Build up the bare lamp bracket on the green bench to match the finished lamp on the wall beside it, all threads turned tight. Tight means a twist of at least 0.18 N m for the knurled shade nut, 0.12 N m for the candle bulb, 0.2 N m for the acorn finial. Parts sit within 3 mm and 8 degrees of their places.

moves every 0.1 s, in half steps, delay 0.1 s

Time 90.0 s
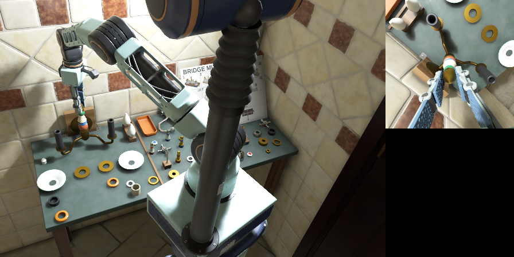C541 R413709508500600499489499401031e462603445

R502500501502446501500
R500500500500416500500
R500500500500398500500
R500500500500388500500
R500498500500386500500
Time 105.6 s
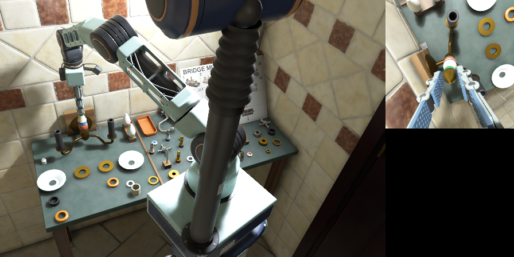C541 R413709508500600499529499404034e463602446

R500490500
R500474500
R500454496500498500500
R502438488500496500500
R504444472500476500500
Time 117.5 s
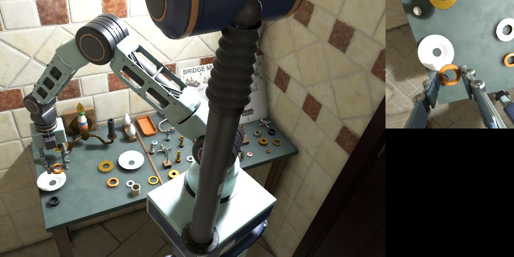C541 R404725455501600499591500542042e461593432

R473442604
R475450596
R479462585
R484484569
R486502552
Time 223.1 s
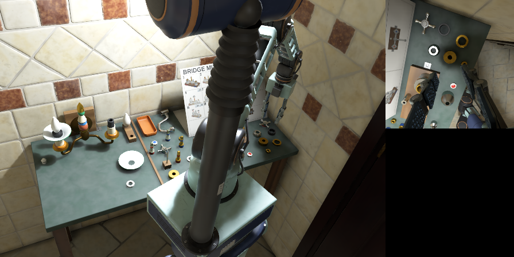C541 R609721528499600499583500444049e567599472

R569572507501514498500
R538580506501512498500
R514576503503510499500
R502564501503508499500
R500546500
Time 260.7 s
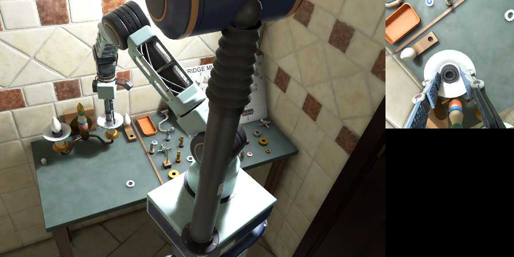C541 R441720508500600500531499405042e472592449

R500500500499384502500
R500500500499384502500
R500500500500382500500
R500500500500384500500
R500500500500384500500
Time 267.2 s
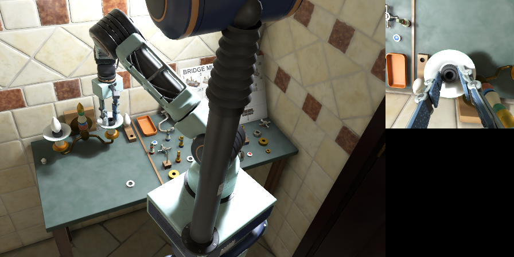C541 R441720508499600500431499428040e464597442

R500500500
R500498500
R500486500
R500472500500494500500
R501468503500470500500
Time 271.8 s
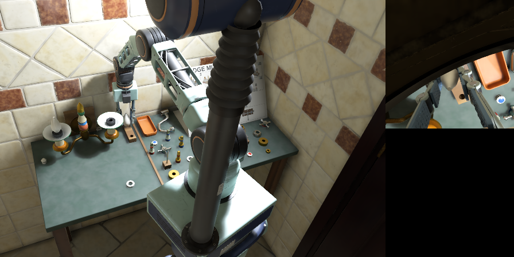C541 R451746535500600499596500527033e485619476

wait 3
R500482500
R500460500
R500428500
R500406500
R500392500
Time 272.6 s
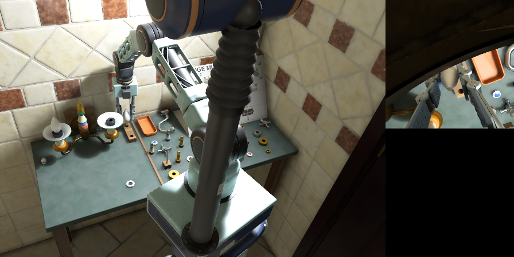C541 R451735535500600500596500527033e487609473

R499398495498496499500
R495418488498468499500
R492440482498436499500e527460490
R492456477500414500500
R491470476500406500500
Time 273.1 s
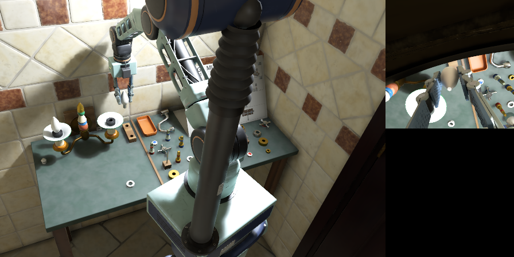C541 R450712532500600500583500556033e492595469

R489478475500402500500
R490484478500400500500
R492486477498400499500
R491488476498400499500
R489492475500400500500
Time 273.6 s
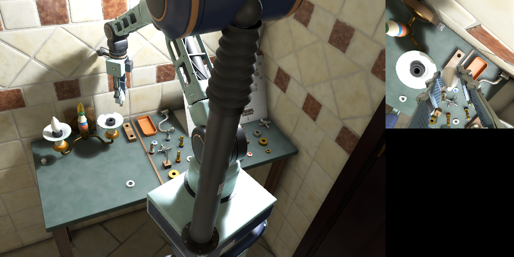C541 R448707525500600499505501600033e498591469

R491494476500400500500
R491494476500400500500
R491496476499400502500
R491496476499400502500
R491498476500400500500
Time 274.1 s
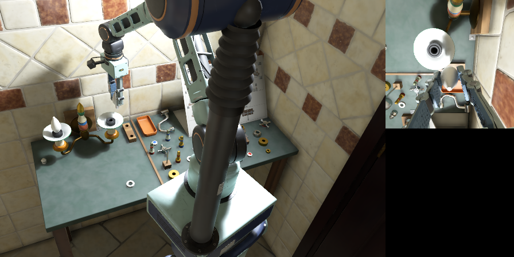C541 R445705519500600499422500563033e504590471

R491498476500400500500
R491498476500402500500
R491498476500400500500
R491502476500398500500
R491504476500400500500
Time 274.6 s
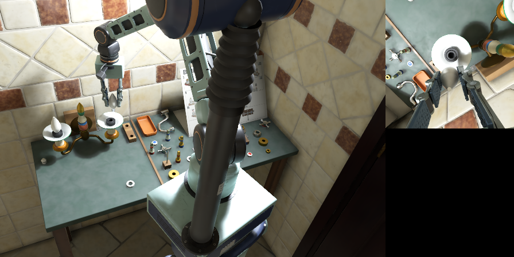C541 R443705512500600499403500474033e508591473

R492506477500406500500
R493514480500436500500
R495518488499470502500
R495514493499490502500
hold
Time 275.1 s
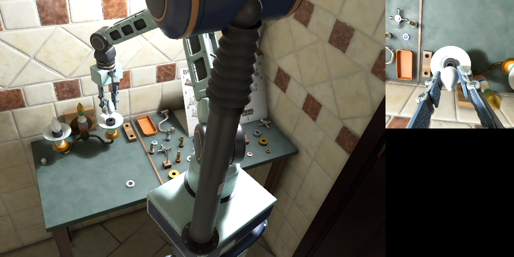C541 R441708508500600499434499425033e510594475

hold
hold
R502502501
R502506501
R502510501501498498500
R500512500
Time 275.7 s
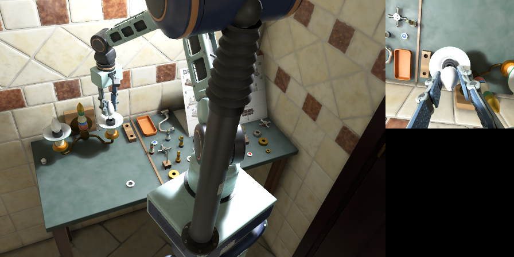C541 R441709507500600499434499425033e510594476

R497512501500500500500
R499510502
R500510500
R501512498
R500512500
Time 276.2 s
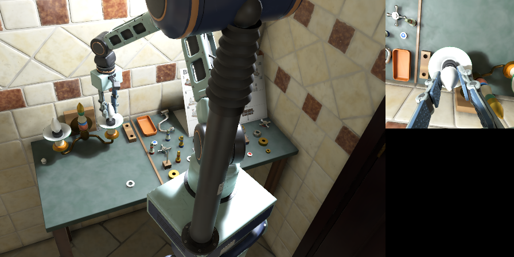C541 R441712508500600499435500424033e509596476

R500510500e503510506
R500500500e500500500
hold
hold
hold
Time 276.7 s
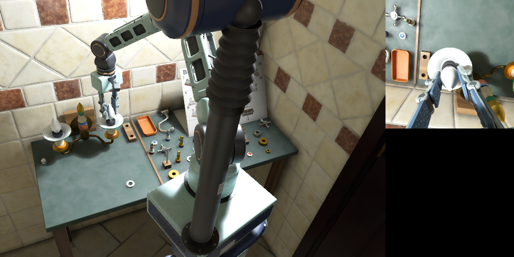C541 R441713507500600500435500424033e509596476

hold
hold
R500500500500528500500
R502500501500560500500
R500500500500588500500
R500500500498608499500
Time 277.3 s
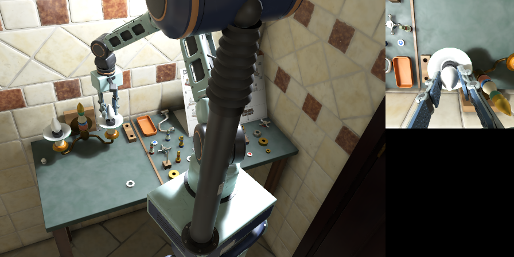C541 R441713507500600500415500447033e506594474

R500500500498614499500
R500500500500616500500
R501500498501616498500
R501500498501614498500
R501500498500616500500
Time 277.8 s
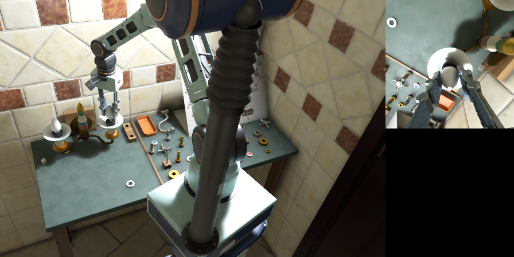C541 R441713507500600499412500548033e499590468

R501500498500618500500
R500500500501616498500
R500500500499616497500
R500500500500618500500
R501500498500616500500
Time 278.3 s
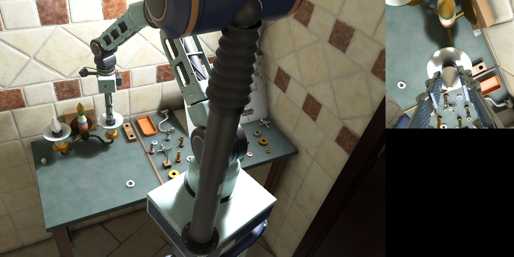C541 R441713507500600499502501600033e491587461

R500502500500616500500
R498502499500614500500
R498502499500616500500
R498502499498616499500
R500502500500614500500
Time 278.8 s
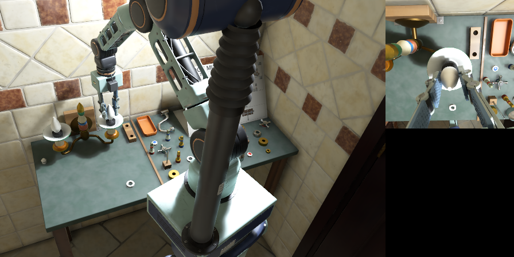C541 R441713507500600500590500545033e482587454

R500502500500614500500
R500502500500616500500
R500502500500616500500
R500502500501616498500
R499502502501616498500
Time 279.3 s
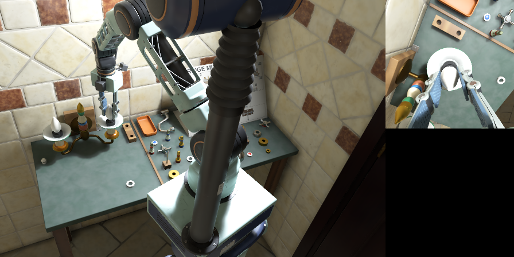C541 R441713507500600499582500442033e474589448

R500502500500616500500
R500502500500618500500
R500502500501616498500
R502502501501614498500
R502502501500616500500
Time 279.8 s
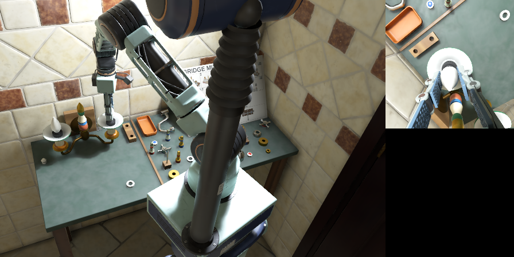C541 R441714508500600500486500401033e467592441

R502502501500612500500
R502502501501598498500
R502502501499574497500
R502502501500542500500
R502500501500514500500
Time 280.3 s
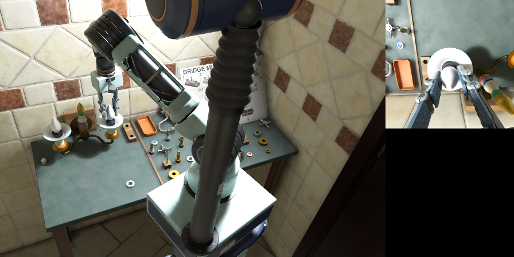C541 R441714508500600499416500446033e461596437

hold
hold
R500502500500504500510
R500502500500502500508
R500500500500474500500
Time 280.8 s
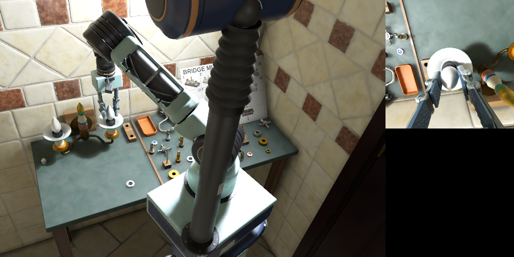C541 R441714508500600500414500449037e461596437

R500500500500442500500
R500500500500414500500
R500500500500394500500
R500498500500386500500
R500498500500384500500
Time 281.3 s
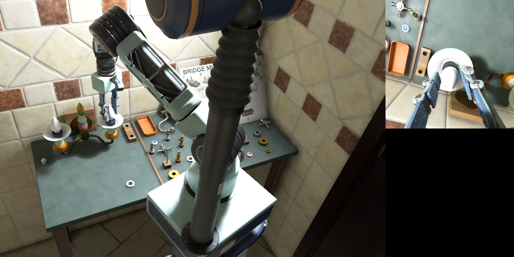C541 R441714508500600500468500405041e467592442

R500500500500386500500
R498500499500384500500
R500500500500384500500
R500500500499384502500
R500500500499384502500
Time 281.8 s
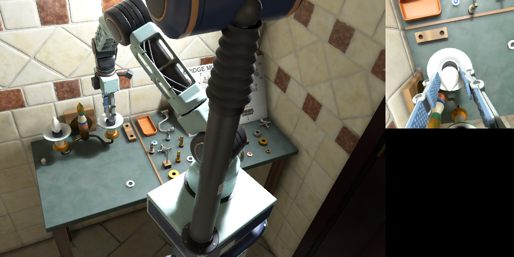C541 R441714508500600500568500427041e475589448

R500500500500384500500
R500500500500384500500
R500500500500382500500
R500498500500386500500
R500500500500386500500
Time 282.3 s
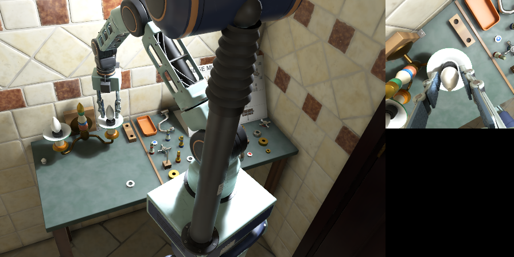C541 R441714508500600500596500527041e483587455

R500500500500384500500
R500500500500384500500
R500500500500384500500
R500500500500384500500
R500500500500384500500
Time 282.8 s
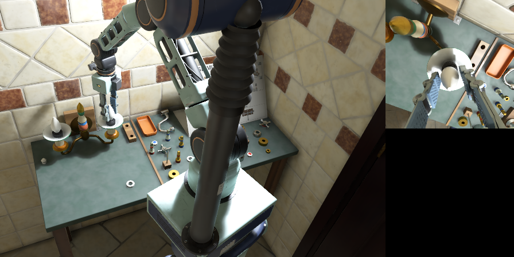C541 R441714508500600500522500598041e491588462

R500500500500384500500
R500500500500384500500
R500500500500384500500
R500500500500384500500
R500500500500386500500
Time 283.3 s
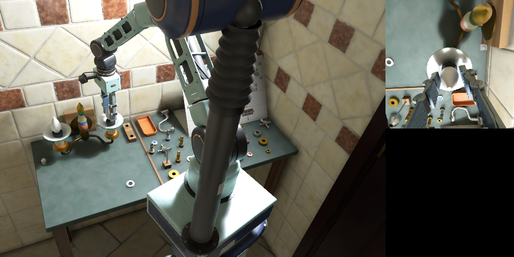C541 R441714507500600499424501565041e499590468

R500502500500384500500
R501502498500382500500
R500500500500384500500
R500500500500388500500
R500500500500404500500
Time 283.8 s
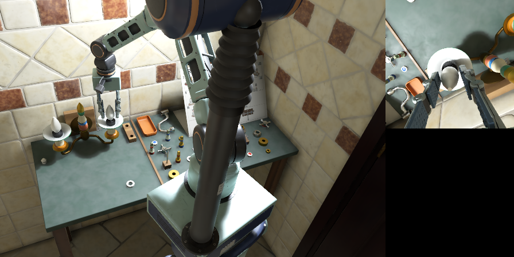C541 R441714508500600500407500463041e506595475

R501500498500426500489
R500500500500456500500
R500500500500486500500
R500502500500524500500
R500502500499558502500
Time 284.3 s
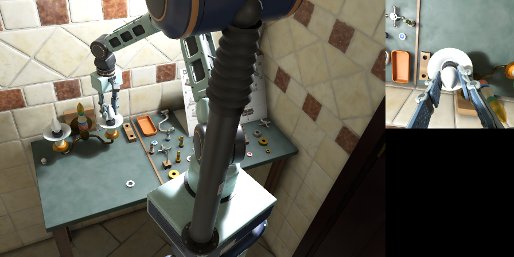C541 R441714507500600500432500427033e508596476

R500502500500588500500
R500502500500606500500
R500502500500614500500
R500502500500614500500
R500502500498614499500
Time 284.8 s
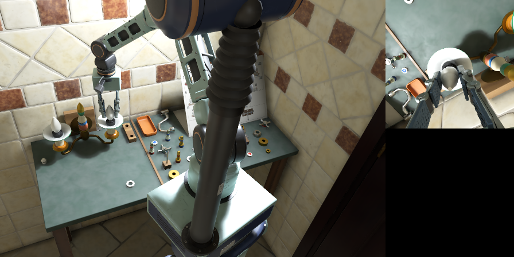C541 R441714507500600499400500507033e501591471

R500502500498616499500
R500502500500616500500
R500502500501616498500
R500502500499616497500
R500502500498616499500
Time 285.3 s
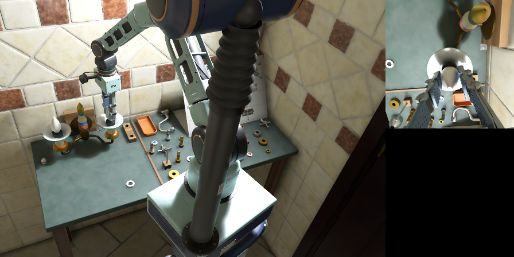C541 R441714507500600499460500592033e493588464

R500502500500616500500
R500502500500616500500
R500502500498616499500
R500502500498616499500
R500502500498618499500
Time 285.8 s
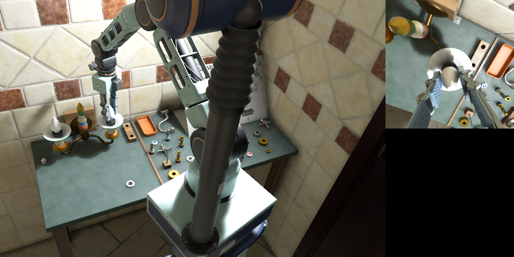C541 R441714507500600499562501578033e485587457

R500502500500616500500
R500502500500616500500
R500502500500616500500
R500502500500618500500
R500502500501616498500
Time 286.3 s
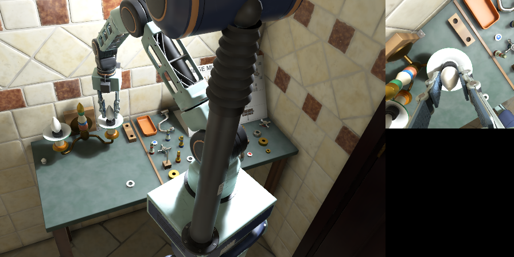C541 R441714507500600499598500481033e477588451

R500502500499616497500
R500502500500614500500
R500502500500616500500
R500502500500614500500
R500502500501616498500
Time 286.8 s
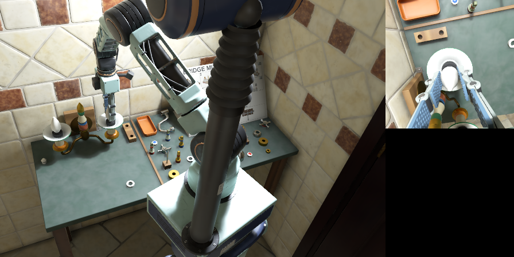C541 R441714508500600499530499404033e470591444

R500502500499616497500
R500502500498616499500
R500502500500612500500
R500502500500598500500
R500502500500574500500
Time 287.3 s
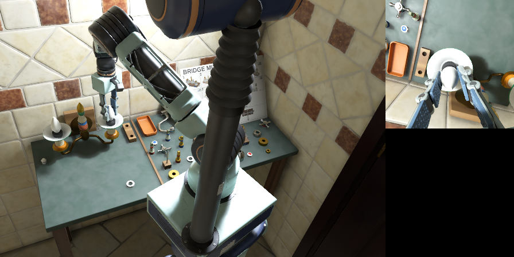C541 R441714508500600499431499427033e462595438

R500502500500544500500
hold
hold
hold
R500502500500502500510
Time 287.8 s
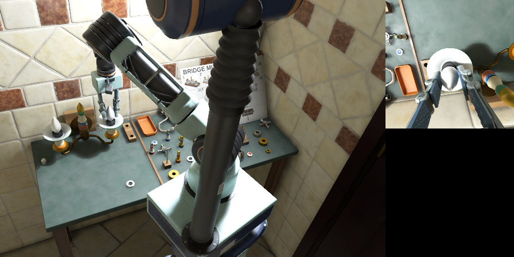C541 R441714508500600500414500448033e461596437

R500502500500500500508
R500502500500474500500
R502500501500442500500
R502498501500412500500
R500498500500392500500
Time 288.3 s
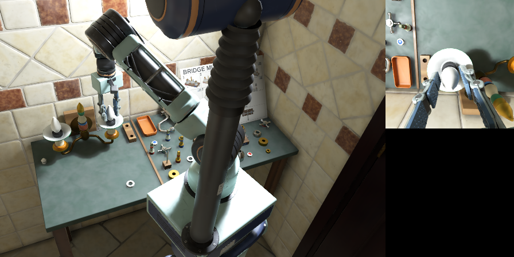C541 R441715507500600499440499420041e464595439

R497498501500384500500
R500500500500382500500
R500500500500382500500
R500500500500382500500
R500500500500380500500
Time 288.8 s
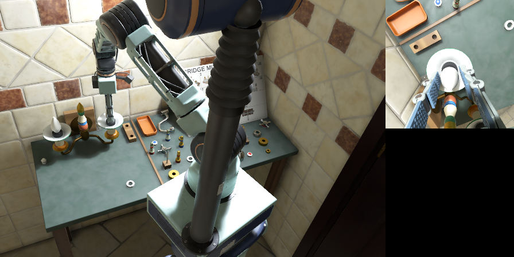C541 R441715508501600500544499410041e471590446

R500500500499382502500
R500500500499382502500
R500498500500380500500
R500500500500380500500
R500500500500382500500
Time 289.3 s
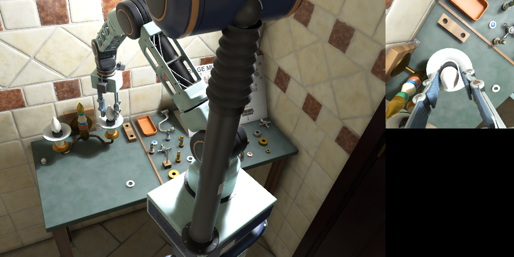C541 R441715507500600499600500499041e479588453

R502500501500382500500
R500500500500382500500
R500500500500380500500
R500500500500380500500
R500500500500380500500
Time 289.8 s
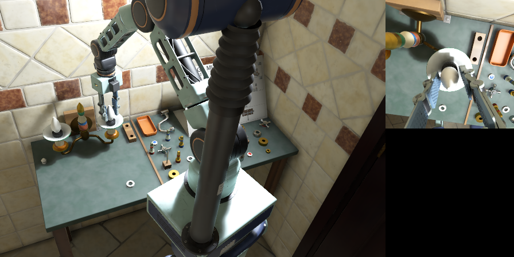C541 R441714508500600500546500589041e488588459

R500500500500382500500
R500500500500382500500
R501502498500382500500
R500502500500382500500
R500500500500384500500
